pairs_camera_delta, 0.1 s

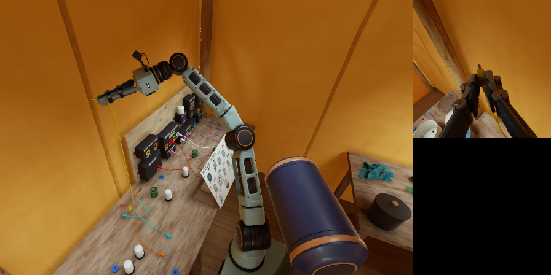R -347 -132 727, -88 46 -11, -39 -58 71, 12. Base. Camera 1184, 5 -79 -61

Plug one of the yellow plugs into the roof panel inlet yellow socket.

position x=+19 y=-28 z=-26 rotation rx=-2.6 ry=-3.4 rz=+4.2 grip=-12 | base forward=+0 left=+0 turn_left=+0.0
